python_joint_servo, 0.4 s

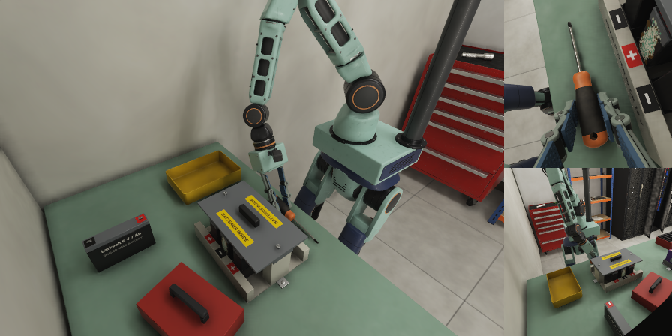R joints 44 34 27 136 25 27 44, 333 21 30, -2 46 -89, 100 5 0, 31. Torso joints 402. Base. Camera 747 485 636, -44 -66 -61, -83 55 0
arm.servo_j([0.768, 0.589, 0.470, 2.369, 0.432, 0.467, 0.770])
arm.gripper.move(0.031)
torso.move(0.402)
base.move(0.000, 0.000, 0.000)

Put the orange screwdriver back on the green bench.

arm.servo_j([0.764, 0.595, 0.464, 2.361, 0.429, 0.477, 0.773])
arm.gripper.move(0.054)
